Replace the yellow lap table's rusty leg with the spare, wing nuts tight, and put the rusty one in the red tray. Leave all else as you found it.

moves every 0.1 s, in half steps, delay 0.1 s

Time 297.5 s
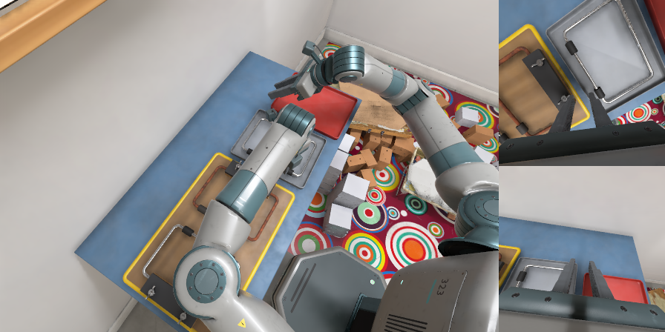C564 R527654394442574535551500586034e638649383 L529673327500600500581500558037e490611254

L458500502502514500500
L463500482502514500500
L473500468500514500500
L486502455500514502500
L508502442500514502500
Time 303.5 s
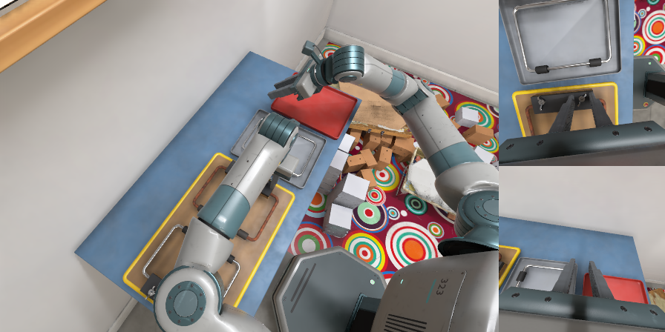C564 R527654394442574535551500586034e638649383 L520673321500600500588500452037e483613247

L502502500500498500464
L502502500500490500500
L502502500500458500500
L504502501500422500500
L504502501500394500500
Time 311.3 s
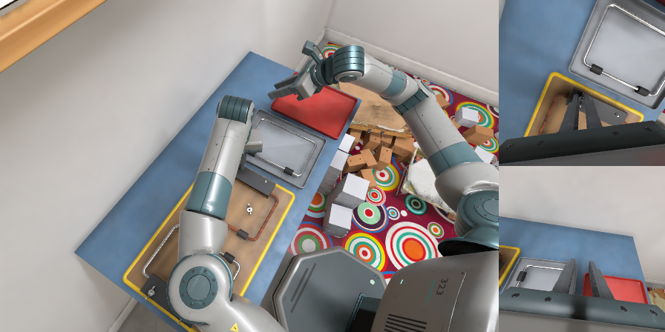C564 R527654394442574535551500586034e638649383 L498674334501600500599499517014e487614251

L502500500500386502500
L502500500500432500500
hold
hold
hold
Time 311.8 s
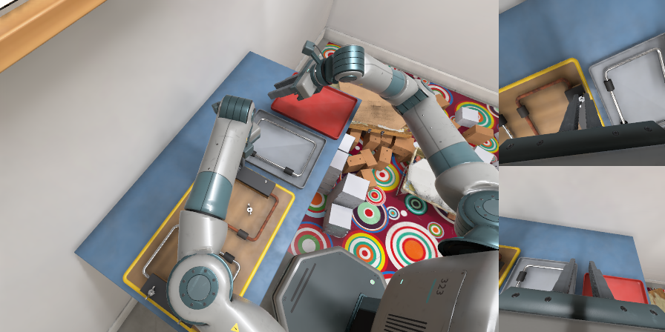C564 R527654394442574535551500586034e638649383 L498674334500600500571500571013e487613251

hold
L502500500500500500523
hold
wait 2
L507498498500502502500
L517496492500506502500
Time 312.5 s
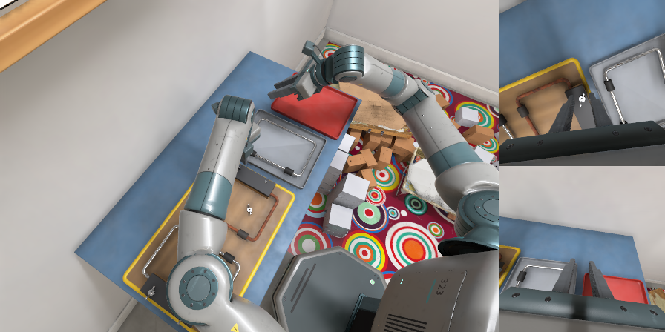C564 R527654394442574535551500586034e638649383 L498674334500600500571500571036e487613251

L528494486500510500500
L541496485500512500500
L546498491500514500500
L549500504500514500500
L541500518500514500500
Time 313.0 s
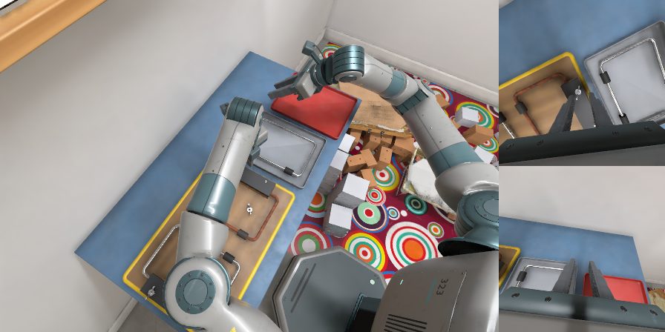C564 R527654394442574535551500586034e638649383 L504673331500600500575500566036e486613250

L531500533500514500500
L516500543500514500500
L495500554500514500500
L474500555500514500500
L462500544500514500500
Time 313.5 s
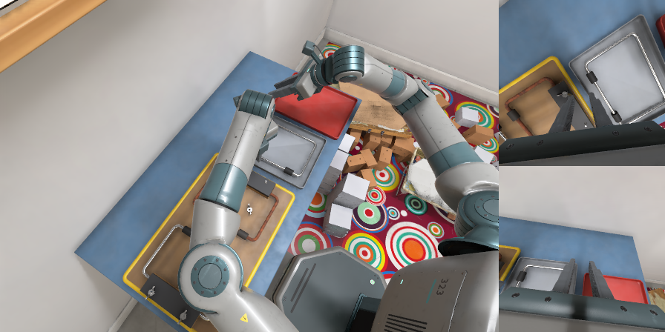C564 R527654394442574535551500586034e638649383 L508673337500600500581500558037e492612256

L456502526502514500500
L458502502502514500500
L461502484501514502500
L470500470501514502500
L484500457500514502500
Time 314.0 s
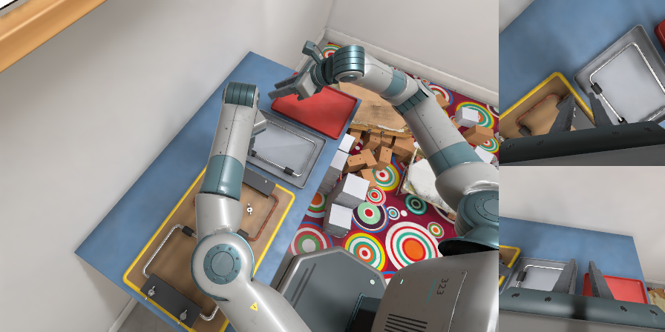C564 R527654394442574535551500586034e638649383 L500673342501600500587499550036e495613259

L506500442500514500500
L524500436500514500500
L539500444498514500500
L544500464498514500500
L549500487498514500500
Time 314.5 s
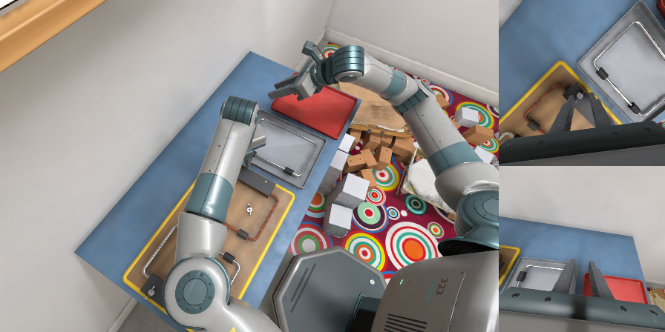C564 R527654394442574535551500586034e638649383 L501673331500600501591500541036e485613249

L546502505498514500500
L540500520500514500500
L528500536500514500500
L511500554500514500500
L493502562500514500500
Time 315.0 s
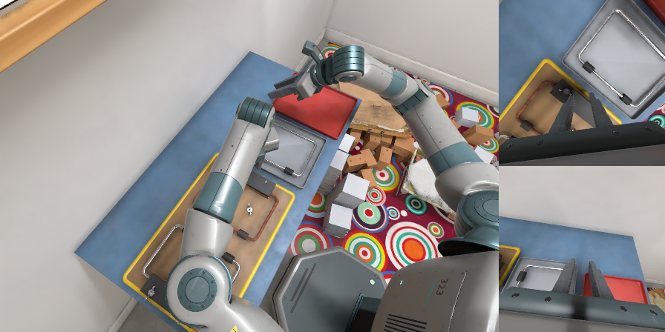C564 R527654394442574535551500586034e638649383 L509673332500600500595500531037e487612252

L478502554500514500500
L468502537500514500500
L461500515500514500500
L459500498502514500500
L464500481501514502500
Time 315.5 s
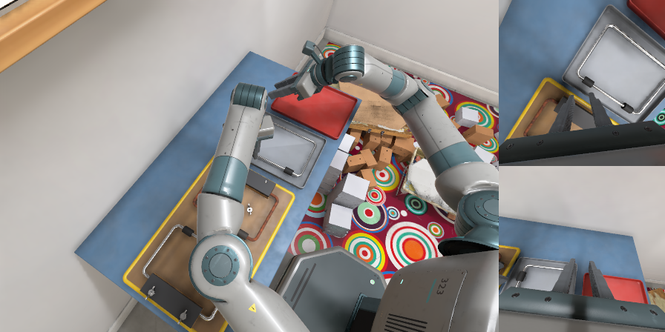C564 R527654394442574535551500586034e638649383 L505673341501600500598499521036e495613259

L470500464501514502500
L485500445500514502500
L503500433500514500500
L518500436500514500500
L531500452500514500500
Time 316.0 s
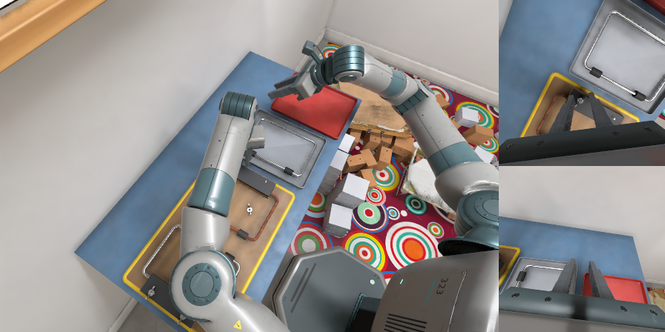C564 R527654394442574535551500586034e638649383 L499672334500600501599500511036e487613251

L540500473498514500500
L546500491498514500500
L545500509498514500500
L541500527498514500500
L527500548498514500500
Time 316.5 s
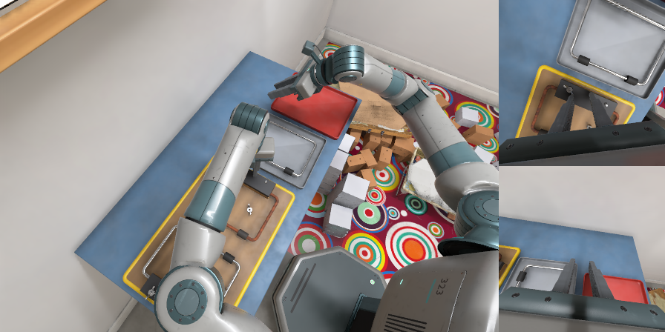C564 R527654394442574535551500586034e639649383 L506672328500600501600500501037e484613247

L514502561500514500500
L497502561500514500500
L483502549502514500500
L468500529502514500500
L460500511502514500500
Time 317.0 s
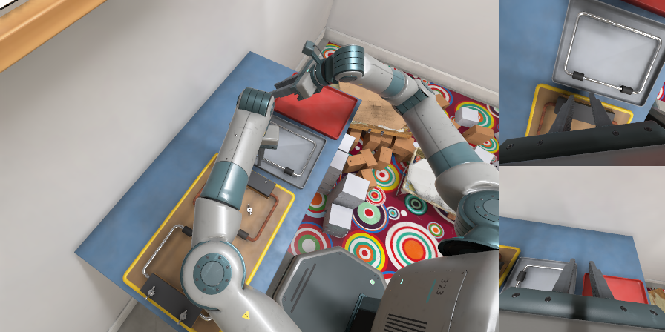C564 R527654394442574535551500586034e638649383 L508672338500600499600500491036e492613257

L458500494502514500500
L461500476500514502500
L469500451500514502500
L479500435500514502500
L496500433500514500500
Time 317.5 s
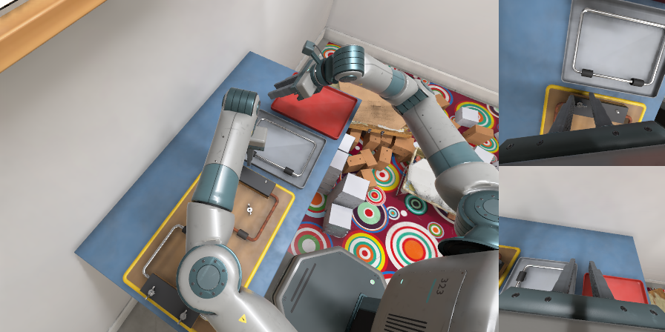C564 R527654394442574535551500586034e638649383 L500672336500600500598500481036e489613254

L512502443500514500500
L530500462498514500500
L540500479498514500500
L544500497498514500500
L546500516498514500500
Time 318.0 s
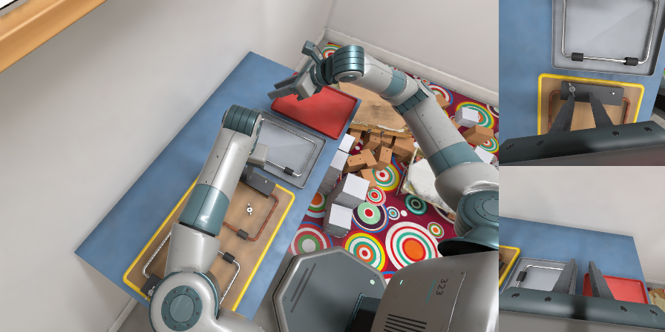C564 R527654394442574535551500586034e639649383 L502672326500600501596500471037e482613245

L542500539500514500500
L531500555500514500500
L516500558500514500500
L499500551500514500500
L480502538500514500500
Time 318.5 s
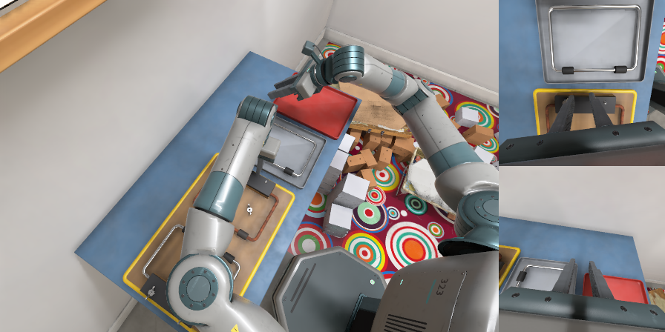C564 R527654394442574535551500586034e638649383 L509672332500600500592500461036e488613252

L466502522502514500500
L459502508502514500500
L459502492502512500500
L469502474
L479504468500504502500
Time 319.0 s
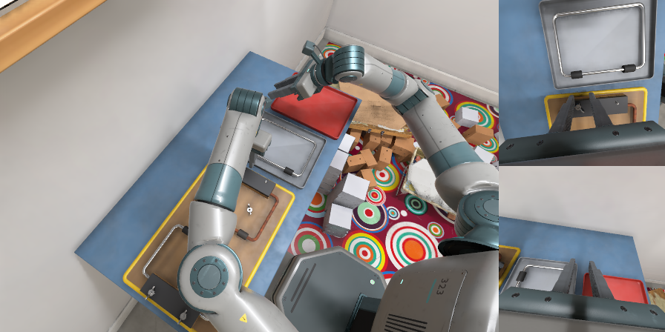C564 R527654394442574535551500586034e638649383 L503672337500600500588500452036e490613255

L483506479500502502500
L483506494
L489504503
hold
hold
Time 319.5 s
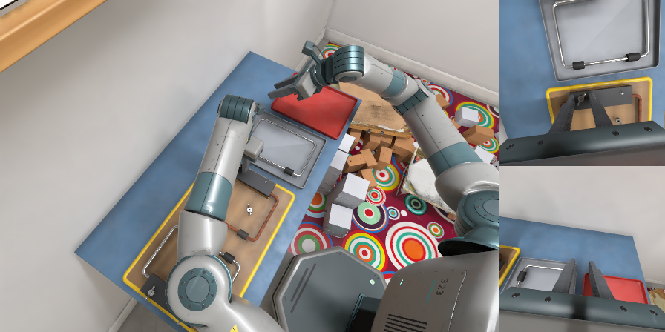C564 R527654394442574535551500586034e638649383 L498673333500600500587500451036e487613251

hold
L502500500500498500464
L502500500500490500500
L504500501500458500500
L502500500500422500500
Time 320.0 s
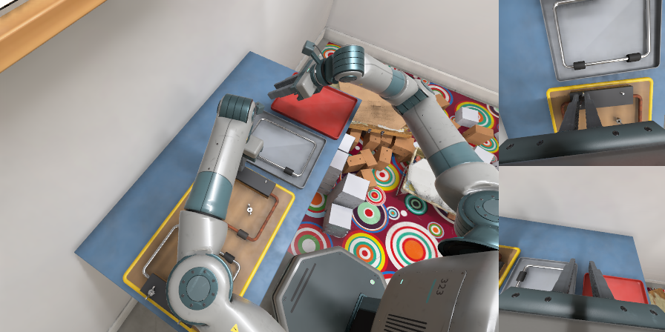C564 R527654394442574535551500586034e638649383 L498673333500600500588500452013e487613251

L502500500500396500500
L502500500500384500500
L501498502500382500500
L502496500500388500500
L502496500500420500500
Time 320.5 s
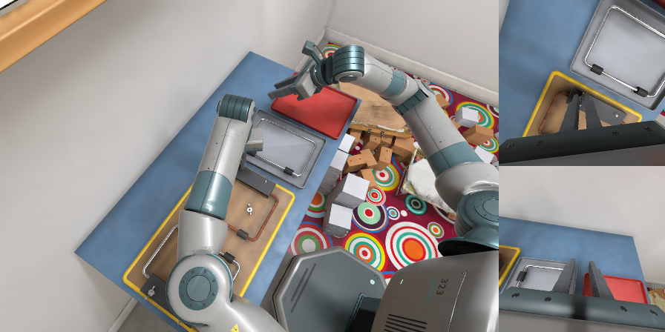C564 R527654394442574535551500586034e638649383 L498673333500600500598500518013e487613251

L502498500
hold
hold
hold
L498482493
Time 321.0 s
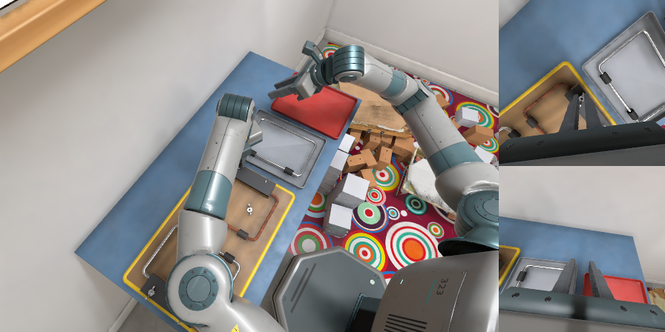C564 R527654394442574535551500586034e638649383 L498672333500600500586500551013e487612251

L489466479
L469464445
L450482413
L439514398500498500500
L442540403
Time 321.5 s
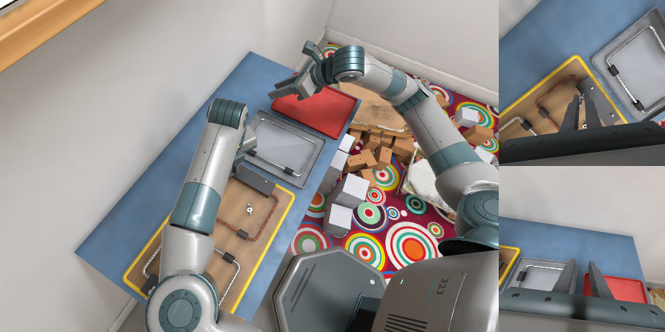C564 R527654394442574535551500586034e638649383 L493668324500600501586500551013e481609244

L462560431
L483566463
L497558487
L502542499
L502524500
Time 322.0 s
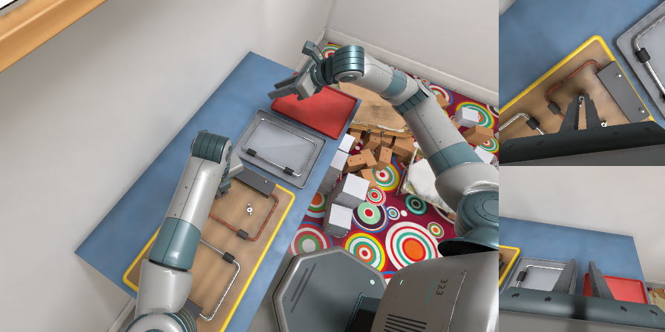C564 R527654394442574535551500586034e639649383 L486679313500600500586500551013e472616231

hold
L502504500
hold
hold
L502502500500500500540
L502502500500500500540
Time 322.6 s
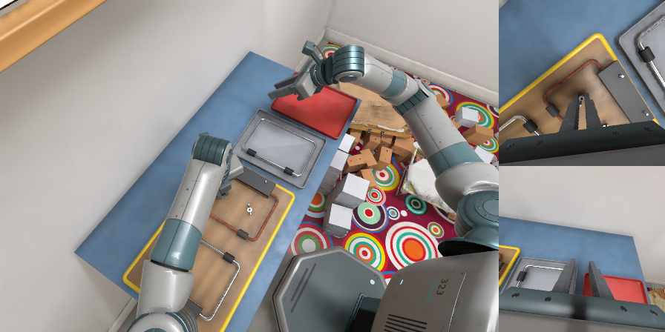C564 R527654394442574535551500586034e639649383 L486681313500600501586500551013e472617230

L502502500500500500540
L502500500500500500513
hold
hold
L504486501
L504462501
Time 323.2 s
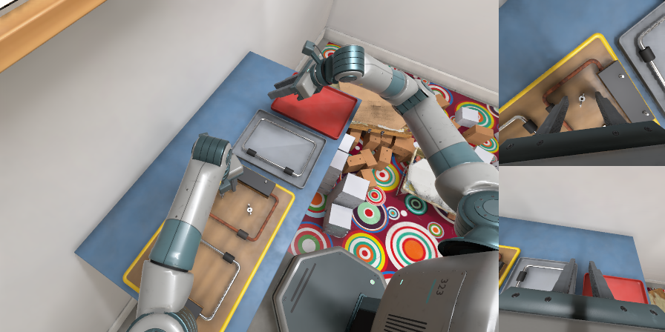C564 R527654394442574535551500586034e639649383 L486681313500600501586499551066e472617230

L511442505504496507500
L523434514512486519500
L540446522521476532500e503460497
L554462530529466540500
L562476534536462544500
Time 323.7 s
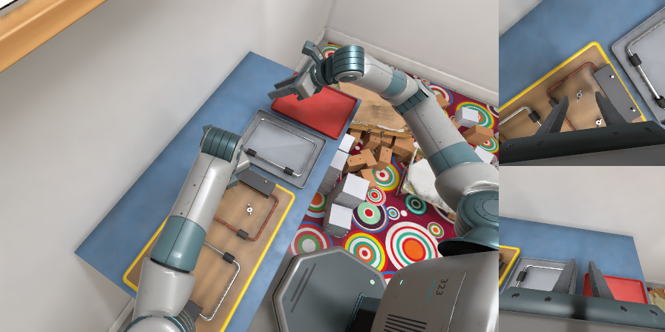C564 R527654394442574535551500586034e639649383 L488671314492599506582504557066e473610231

L565482537542460546500
L565486537547462545500
L565486535547464543500
L558486531545470536500
L548488524536478528500
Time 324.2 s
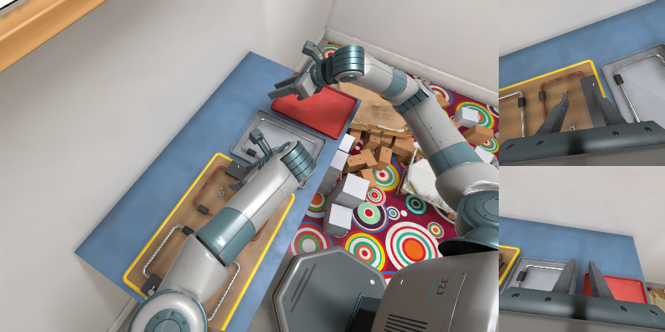C564 R527654394442574535551500586034e639649383 L501667322456586526561507579066e479604239

L533490517527486517500
hold
L507498504505496503500
hold
hold
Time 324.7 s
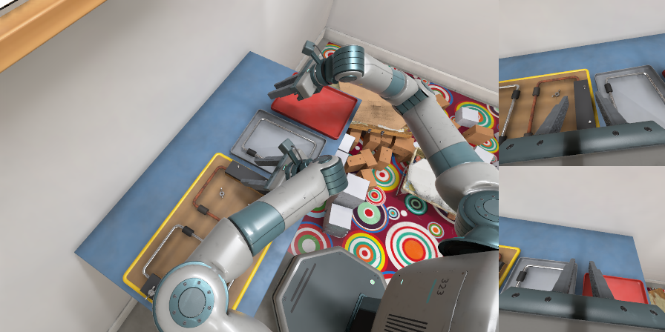C564 R527654394442574535551500586034e638649383 L507665325443574535552499586066e485604246

hold
L497518503
L490534508
L490546508
L495546505
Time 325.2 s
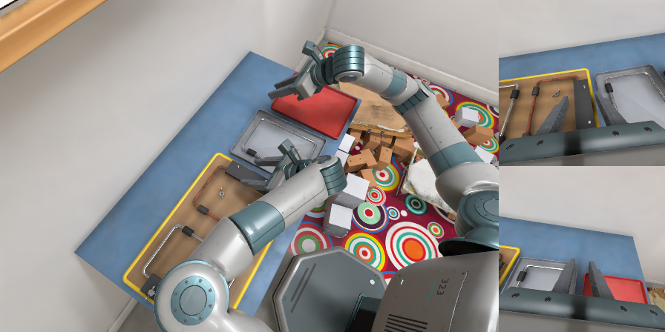C564 R527654394442574535551500586034e638649383 L507667325442574535551500586066e485605247

L501540502
L504532501
L502522500
hold
hold
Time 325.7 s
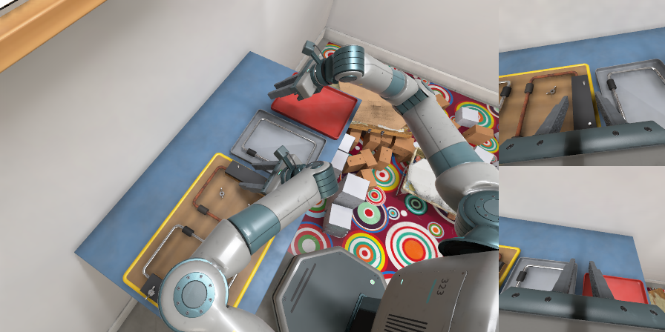C564 R527654394442574535551500586034e638649383 L506675326442574535551500586066e484611248

hold
L502500500500500502470
hold
hold
hold
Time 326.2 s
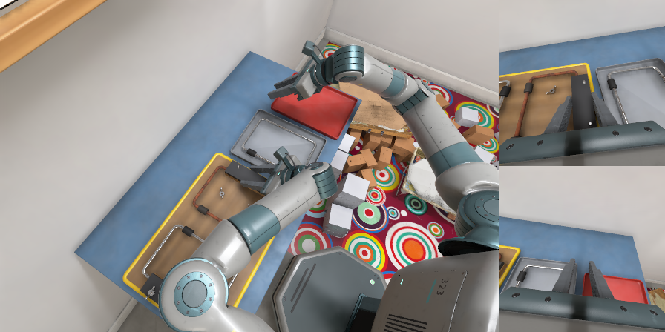C564 R527654394442574535551500586034e638649383 L506675326442574535551500586047e484611248

L504498501
L504482501500500500500
R501502496 L502460500
R488504474 L502436500
R470508445 L499422496
R449514409 L481422468
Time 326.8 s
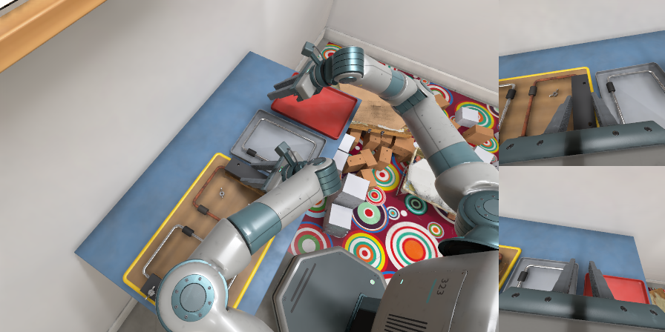C564 R526654392442574535551500586034e638649383 L506668326442574535552500586047e484608247

R435518383 L459434434e452452420
R424522366 L436456401e430466385
R422520359e354512476 L424478382e424480367
R423520357e361478479 L419492372e424494353
R422520359e367450481 L417496370e428500342
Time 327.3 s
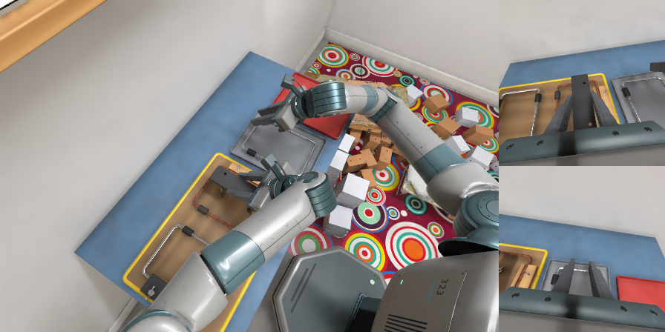C564 R511658367442574535551500586034e616654381 L495657310442573536552499585047e476599232

R424520359e367430479 L418498368e436508335
R424520359e362426467 L417498370e445510325
R424520359e358426456 L417498370e457512318
R424520359e356428443 L417498370e468514308
R424522359e355430430 L420498368e481518304
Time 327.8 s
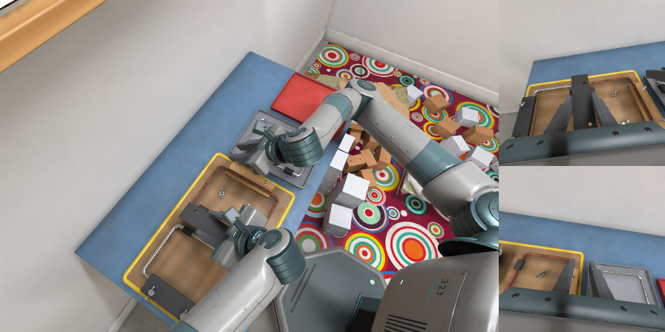C564 R494662337442574535552500586034e589642376 L477657282442574535552500586047e463600199

R424520359e356432416 L419498370e495524299
R424520361e361442405 L421498373e508528296
R428518368e373450400 L424498378e522532306
R441516390e395454410 L437498400e527528336
R457512417e422466425 L455498425
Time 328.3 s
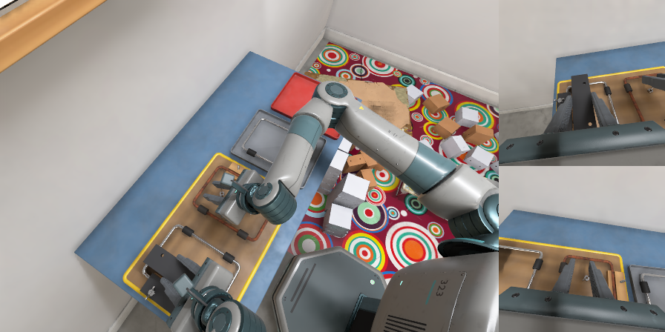C564 R477667308442574535552500586034e562629360 L459656255442574535552500586047e462603161

R477506451 L475498459
L490498481
R500502494 L499498496
hold
R502500500500500500500
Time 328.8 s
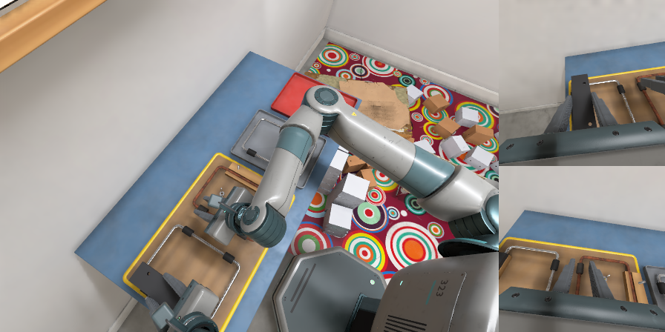C564 R473668300442574535552500586034e553624352 L455656248442574535552500586047e465606147

hold
hold
hold
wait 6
R492518506
R484534513
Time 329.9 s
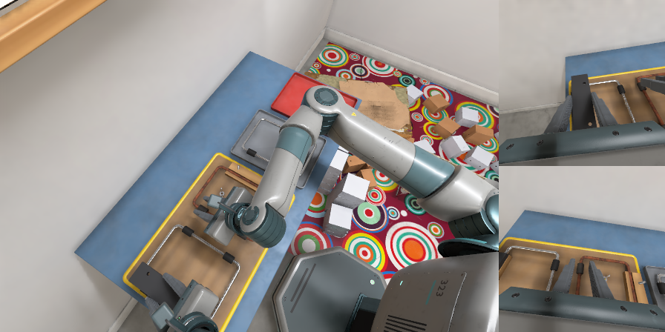C564 R473668300442574535552500586034e553625352 L455656248442574535551500586047e465606147

R484548513
R492548506
R500542502
R504536501
R504524501
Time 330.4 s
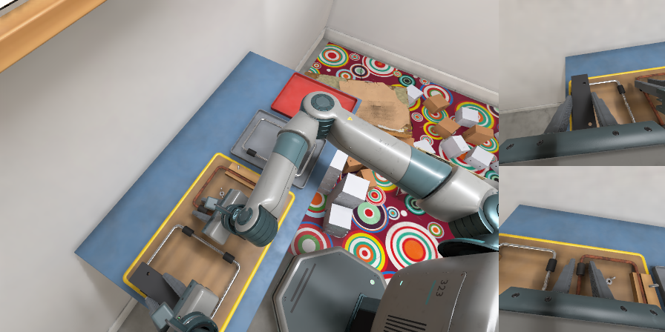C564 R470677301442574535552500586034e553630352 L455656248442574535551500586047e465606147

hold
hold
hold
hold
R502500500500500500466
hold
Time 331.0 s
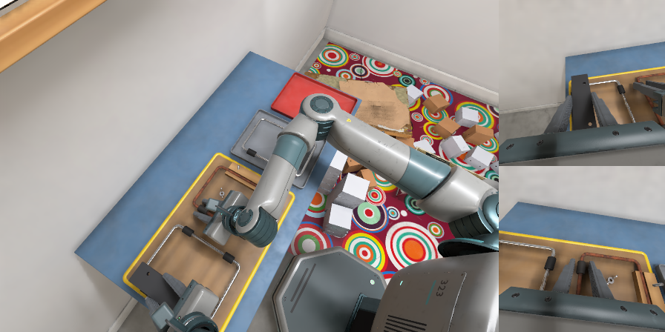C564 R470679301442574535552500586034e554632352 L455656248442574535551500586047e465606147

hold
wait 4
R504496501
R504486501
R504474501
R502460500
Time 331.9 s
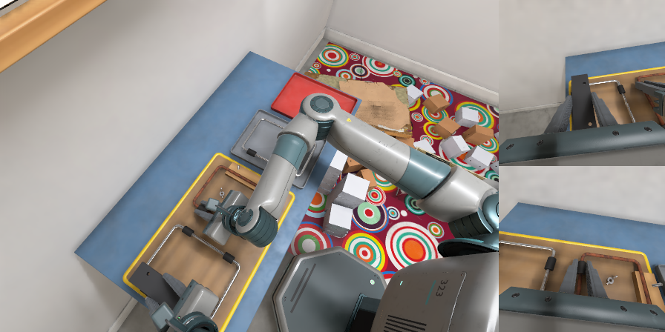C564 R470678301442574535552500586020e554632352 L455656248442574535551500586047e465606147

R502454500
R502462500
hold
hold
hold
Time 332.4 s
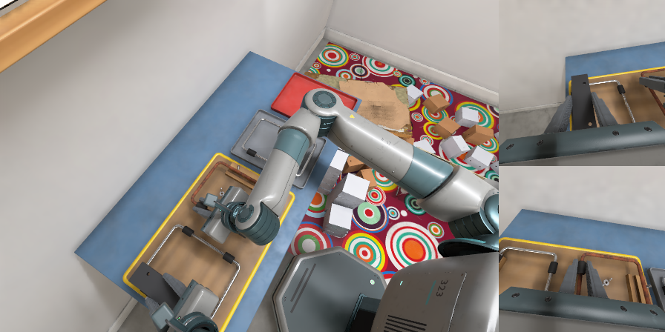C564 R470671301442574535552500586020e553627352 L455656248442574535551500586047e465606147

hold
R509472506
R518448519
R544444556e539460541
R570462590
R592484620498500500500
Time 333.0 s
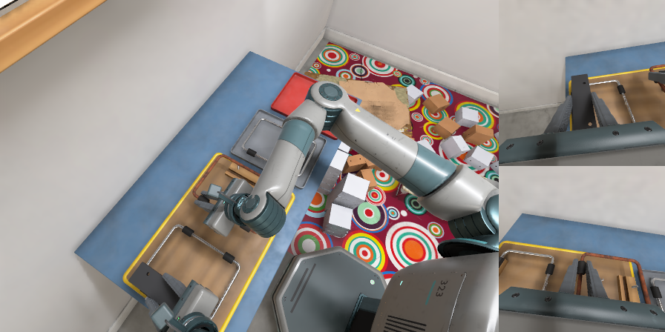C564 R474664306442574535551500586020e556623355 L455656248442574535552500586047e465606147

R599494630
R601500633e631506586
R599500630e641502581
R599500630e647498572
R601502631498502500500e658500562
